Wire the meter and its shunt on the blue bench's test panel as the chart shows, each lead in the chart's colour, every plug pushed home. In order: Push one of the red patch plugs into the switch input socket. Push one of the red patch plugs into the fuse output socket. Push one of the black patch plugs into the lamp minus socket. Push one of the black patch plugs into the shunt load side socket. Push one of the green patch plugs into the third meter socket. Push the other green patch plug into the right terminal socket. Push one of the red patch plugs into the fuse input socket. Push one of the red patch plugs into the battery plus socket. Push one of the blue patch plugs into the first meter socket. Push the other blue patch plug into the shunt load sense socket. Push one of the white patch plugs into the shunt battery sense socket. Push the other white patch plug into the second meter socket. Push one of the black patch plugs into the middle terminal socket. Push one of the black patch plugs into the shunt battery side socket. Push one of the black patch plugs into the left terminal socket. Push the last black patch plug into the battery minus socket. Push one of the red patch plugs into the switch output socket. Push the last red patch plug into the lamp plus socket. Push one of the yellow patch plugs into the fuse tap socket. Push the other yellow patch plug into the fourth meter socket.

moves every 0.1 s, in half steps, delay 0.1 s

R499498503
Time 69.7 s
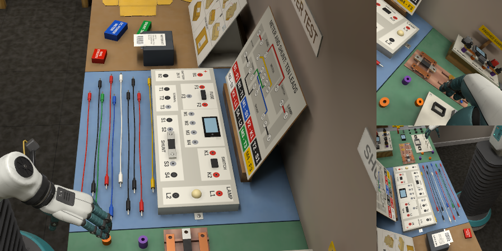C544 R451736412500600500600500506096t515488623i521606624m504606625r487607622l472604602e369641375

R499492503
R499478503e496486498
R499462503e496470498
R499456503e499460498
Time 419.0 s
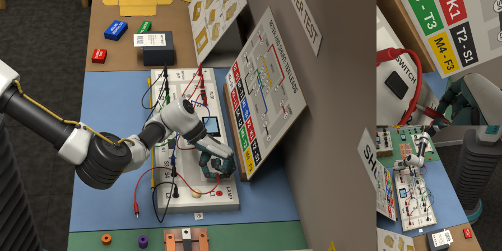C544 R534769474506585448600495504000t518535606i520555609m507545562r490543556l478542550e463704433

R499494506488496503500t501509495i499491494
R497492507482496504500
R496492509477496505500i502491495
R495494508480496503500
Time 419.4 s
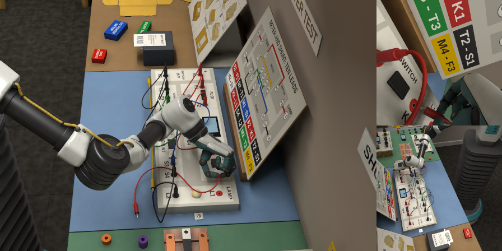C544 R534768474505582442600498506000t518535606i519555608m507545563r490543556l478542550e462709436

R496500505t501510495i502491494
R498502504t501509496i500491495
R498502504
R497498507499500498500i502491495
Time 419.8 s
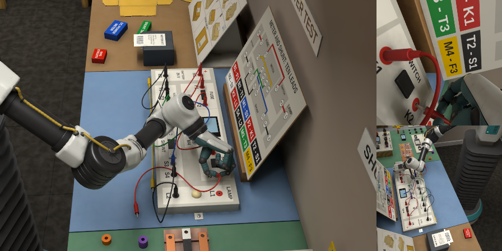C544 R534768475505576436600500508000t518535606i519555608m507545563r490543556l478542550e459715440

R496496509
R496494512498502497500
R495492515498502497500t502510495i502490494
R497494518497502495500t502512494i502488493
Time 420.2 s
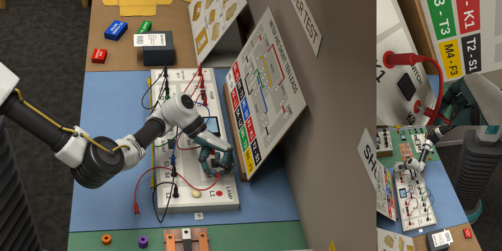C544 R534768477506576435600498507000t517535606i519555609m507545563r490543556l478542550e458717443

R497496521497500495500t502514492i502487491
R497498521496498493500t503516491i503485490
R496500519t503517490i503483488
R495500515498498497500t504519489i504482487
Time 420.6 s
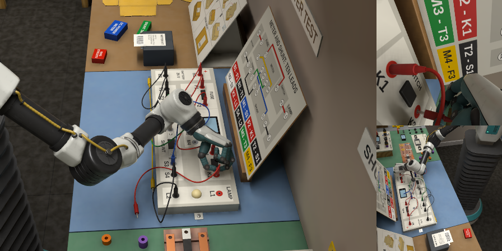C544 R533767480508574433600495507000t517535606i519556609m507545563r490543556l478542550e455720447

R497500511498498497500
Rt503520488
Ri505481486
Rt502518490i504483488
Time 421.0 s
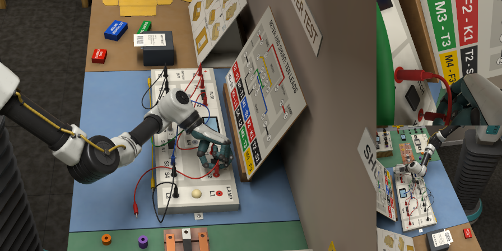C544 R533768482511573432599493508000t517535607i518556609m507545563r490543556l478542550e454722450

Rt502514493i503486491m500501499
Rt501510495i502490494
Rt502510495
hold
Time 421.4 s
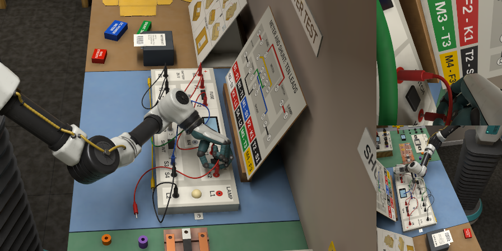C544 R533768482511573432599493508001t517535607i518556609m507545562r490543556l478542550e454722450

hold
hold
hold
hold
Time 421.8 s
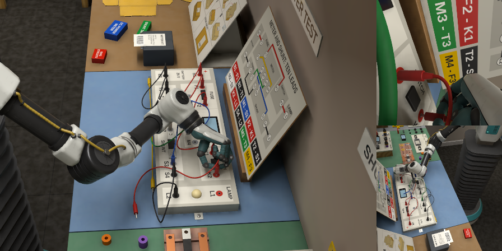C544 R533768482511573432599493508001t517535607i518556609m507546562r490543556l478542550e454722450

hold
hold
hold
R497498502498500497500t502514492i503486491m500499501
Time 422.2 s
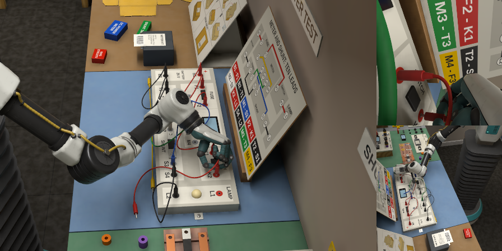C544 R533768482511573432599493508001t517535607i518556609m507546562r490543556l478542550e454722450

R495500503497500492500t502515491i503485490
R495504503498500489500t502516491
R495506503498500489500t502517490i503483488
R495510503501498490500t503520488i504481486
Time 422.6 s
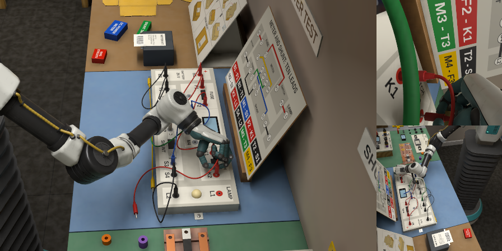C544 R533768482514572432599489508000t517535607i519556609m507545563r490543556l478542550e453724450

R494512501501492490500t504522485i504479483
R494516499502480492500t505525483i505476480
R494520499501470494500t506527481i507474478
R496522498501466497500t507529479i507472474
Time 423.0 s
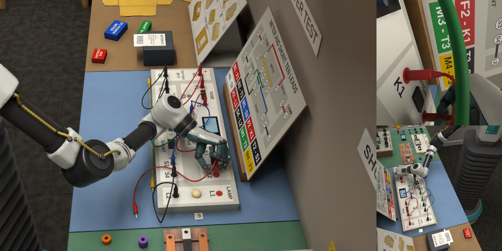C544 R533769483523570433597482514000t515536606i518556610m507545563r490543555l478542550e451725448

R496520498502464499500
R497520499500466500500
R497520499499468503500
R498520501499480503500
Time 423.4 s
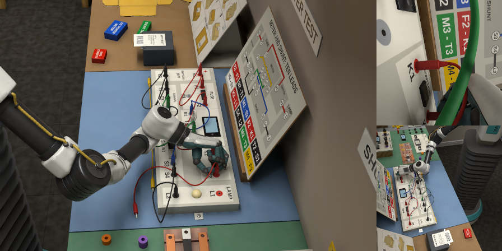C544 R533771482539570440591480536000t515538604i518558610m507545563r490544556l478542550e451721436

Rt507526482
hold
hold
R500508500t508523485i507472476m500500501r500499501l500499501
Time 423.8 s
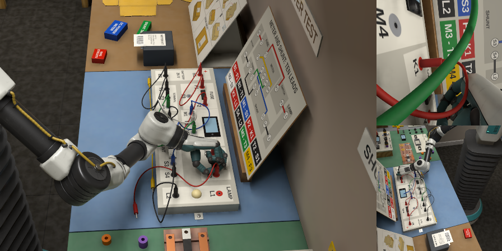C544 R533771483545570444587480544000t513538604i518559610m507545563r490544556l478542550e452719432

R498500501t506512494i504483487m500499505r500498503l501498504
R496498505t505498501i501499495m500501507r500499505l501498507
R493494511t504492503i499505497m500499509r500498506l501499504
R488482519t504492503i499506498m500498505
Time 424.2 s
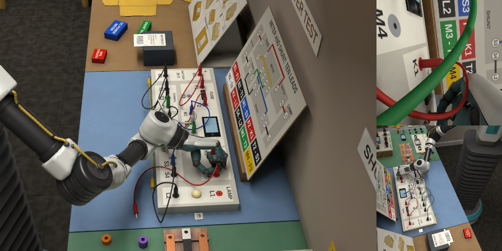C544 R533771483544570444588480544000t514537604i518558610m507544567r490542559l478540554e453718432

R484464524m500499504r500500503l500500502
R482444528t501498500i500502500r500500502
R485434526498500501500r500500502
R491442520490494511500t499501499i500499500r500500502l500500502
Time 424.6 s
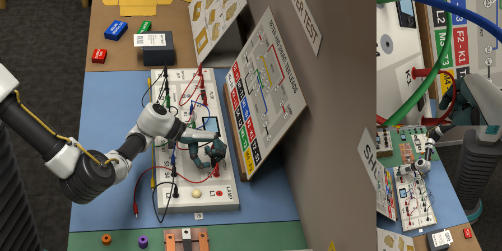C544 R531766487544570444588481544009t518530607i518564608m507543573r490541563l478540557e454717432

R497458514483488522500r500500502
R500468512477484528500
R498472513477484528500r500499501l501499501
R494472513477482528500
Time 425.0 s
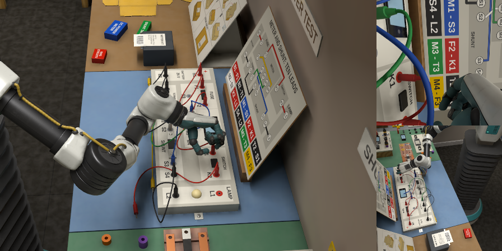C544 R530757490539570440586495551008t517530606i518563608m507543574r490541566l478540559e461707432

R493472511479482530500
R493474511480482529500
R492476510481482530500
R489478512481482530500
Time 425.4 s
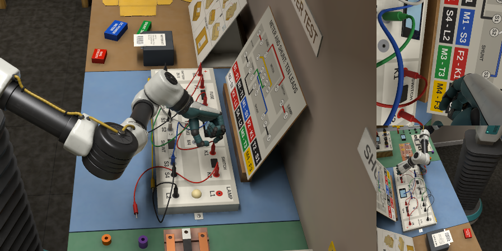C544 R529752491534567434578519560008t517531606i518563608m507543574r490540566l479539560e468696434

R486480511483480529500
R481484512484480531500
R480482510486478530500
R478486509487478529500e513470513
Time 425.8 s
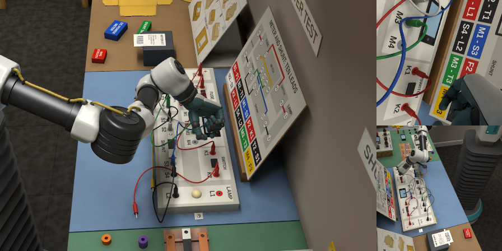C544 R527749493529565430563542566008t517531606i518563608m507543574r490540566l479539560e472687437

R478486509487476529500e506484510
R473490510488476531500e501506509
R474488507487476529500
R473488505487476529500
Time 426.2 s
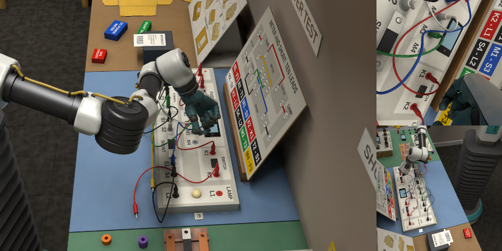C544 R522747495527565429542559569008t517531606i518563608m507543574r490540566l479539560e474683439

R474486504488476531500
R475486501490476530500
R474484500490476530500
R473484498490476530500
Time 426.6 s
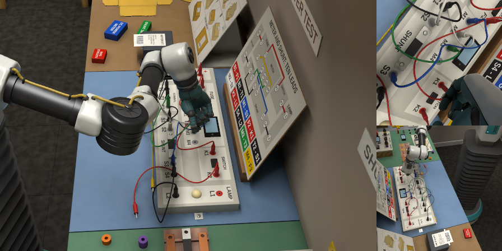C544 R518745496526565428517570569008t517531606i518563608m507543574r490540566l479539560e474685441

R471486499491476531500
R473486498494478528500
R476488499493482523500
R482488497496486517500
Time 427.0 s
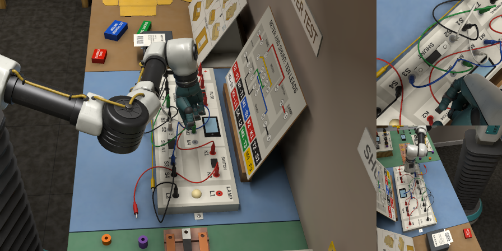C544 R513743496525566429491575566008t517531606i518563608m507543574r490540566l479539560e474686442

R487492498497490511500
R493492497499494506500
hold
hold
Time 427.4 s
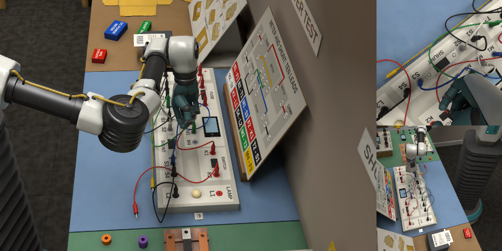C544 R510742496525566429480575563008t517531606i518563608m507543574r490540566l479539560e474686443

hold
B503501500
B511504500
B517507499
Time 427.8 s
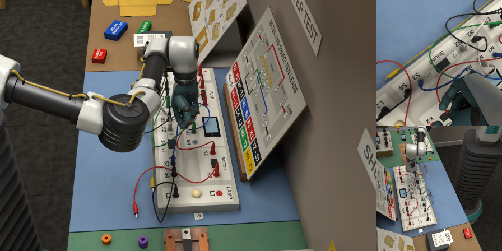C544 R510742496525566429479575563008t517531606i518563608m507543574r490540566l479539560e474685444

B517508499
B509504500
hold
hold
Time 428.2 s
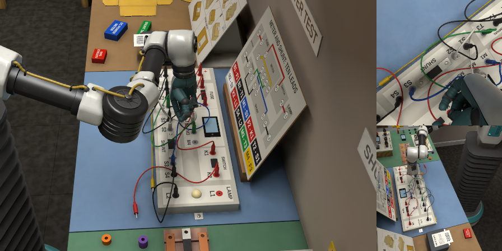C544 R509742504525566429479575563008t517531606i518563608m507543574r490540566l479539560e473686450

hold
hold
hold
hold
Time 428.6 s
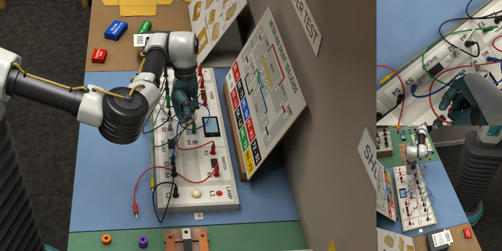C544 R510742501524566429479575563008t517531606i518563608m507543574r490540566l479539560e473685449

hold
hold
hold
hold
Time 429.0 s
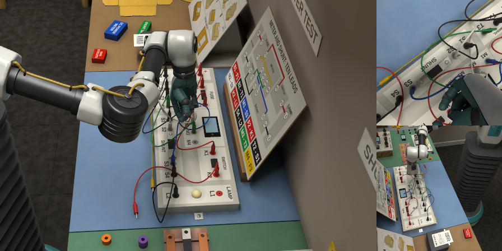C544 R509742502525566429479575563008t517531606i518563608m507543574r490540566l479539560e473685450

R491498496499494506500
R481502496496488512500
R471504492496482519500
R465506489494478525500
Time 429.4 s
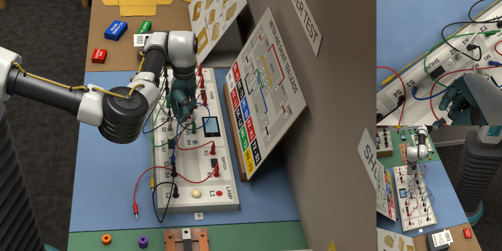C544 R508742502525566429474575561008t517531606i518563608m507543574r490540566l479539560e473686450

R464506484494476528500
R462508484495474529500
R461508482495474529500
R462506484495474529500
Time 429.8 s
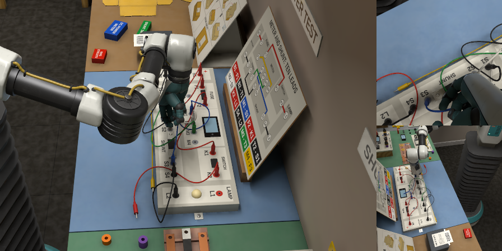C544 R502745499524568431452570552008t517531606i518563608m507543574r490540566l479539560e473685449

R459506483495474529500
R461506482496474528500
R460506480496474528500
R460506478496476528500
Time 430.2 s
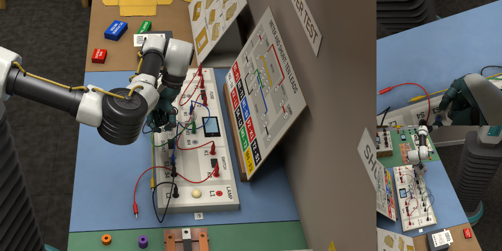C544 R494747496523570433431561539008t517531606i518563608m507543574r490540566l479539560e473685449

R459508476496474528500
R459508476496474528500
R458512474497474530500
R459516472497474530500
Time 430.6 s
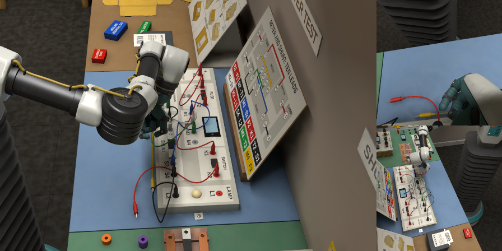C544 R487749491521573435415546524008t517531606i518563608m507543574r490540566l479539560e473685447

R460522466499474529500
R462528462498474527500
R465536456501476528500
R471546450502476529500
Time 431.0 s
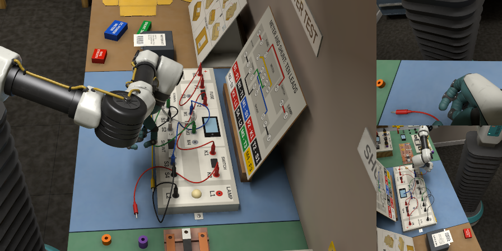C544 R479754485518576438405529507008t517531606i518563608m507543574r490540566l479539560e472685446

R481556443506474529500
R489564441508476528500
R499564442509478525500
R504560446509482522500
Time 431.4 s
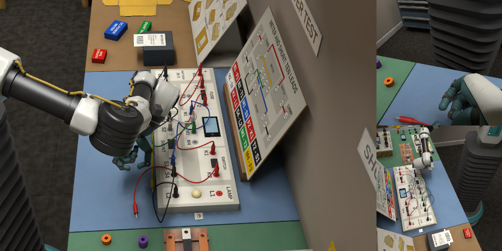C544 R476765475513581443401510491008t517531606i518563608m507543574r490540566l479539560e470689442

R505544459507488515500
R504528472504492510500
R499512487
R498502497501498502500
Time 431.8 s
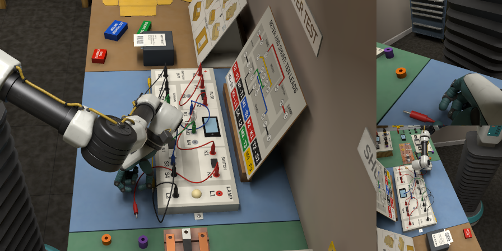C544 R476775466508585448402498482008t517531606i518563608m507543574r490540566l479539560e466696438

hold
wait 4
R499494503
hold
hold
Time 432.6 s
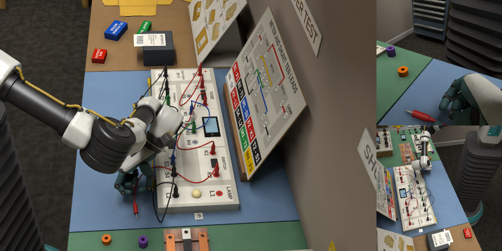C544 R476776465508585448402497481008t517531606i518563608m507543574r490540566l479539560e466697438

hold
R496512479500498500500
R494528459
R494532459
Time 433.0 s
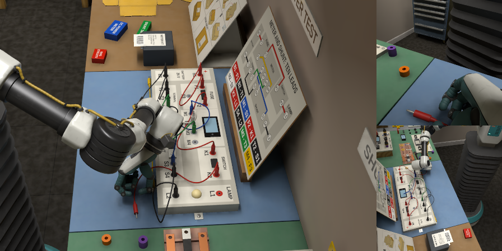C544 R476778463508585448402497481008t517531606i518563608m507543574r490540566l479539560e466697438

R497528476
R497520492
R497514499
R498506504
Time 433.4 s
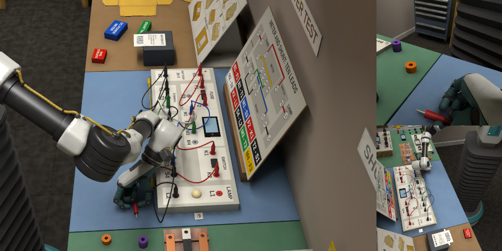C544 R476783459508585448402497480008t517531606i518563608m507543574r490540566l479539560e463700435

R497502502
Rt499499501
hold
Rt499499502
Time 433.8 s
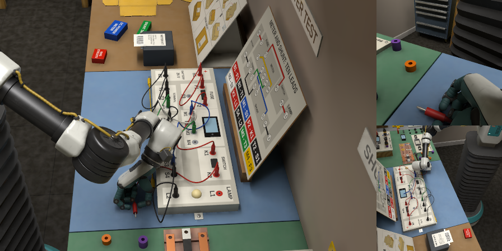C544 R476784459508585448402498480007t518531605i518563607m507543574r490540566l479539560e462702435

hold
hold
Rt498499502
Rt499504501i501496501
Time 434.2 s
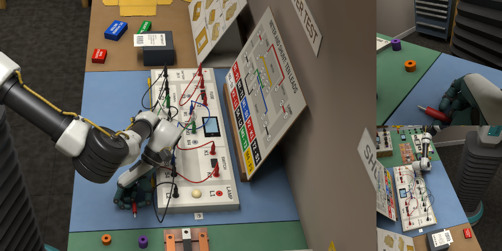C544 R476784459508585448402498480007t519531606i518563607m507543574r490540566l479539560e462702435

hold
Rt499504500i501495500
Ri500494500
hold
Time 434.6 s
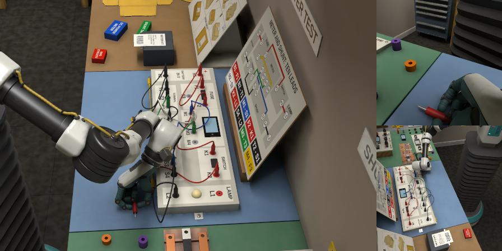C544 R476784459509585448402498480003t519533606i519559608m507543574r490540566l479539560e462702435

Rt499499500i500499499
Rt499504498i501495497m500500499r500500498l500501498
Rt500508496i502492495m500500497r500500497l501500497
Rt500509496i502491495r500500497l501500497
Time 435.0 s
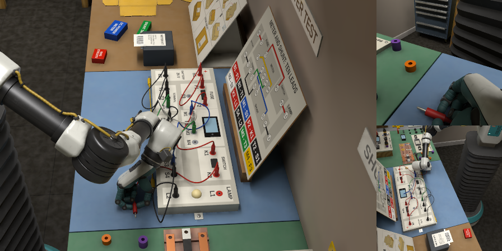C544 R476784459508585448402498480001t519534605i519557607m507543573r490540565l479539559e462702435

Rm500500497r500500497l501500497
R498496501m500500497r500500497
R497488499m500500497r500500497l500500498
R497478499t500508497i501491496m500500497r500500497l500500498
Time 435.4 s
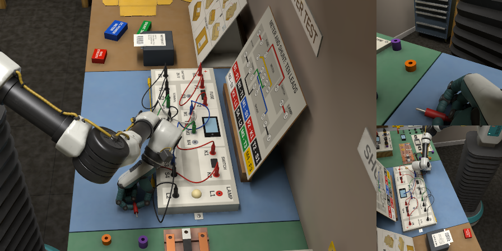C544 R476784459508585449402497480000t519535605i520556607m507543569r490540561l479539556e462702435

R498470501t500506498i500494497m500500497l500500498
R499468503t500503499i499496498m500500497r500501497l500501498
R498468501500500500500m500500497l500501498
R498474501m500501498
